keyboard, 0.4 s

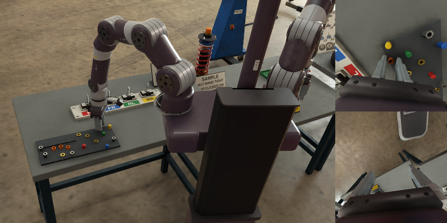R 606 784 1208, 0 100 0, -99 0 -12, 94. L -212 985 1160, 0 100 0, -14 0 -99, 27. Base. Camera 1013, 6 60 80, 100 -9 0

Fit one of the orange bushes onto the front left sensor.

L> a1 f4
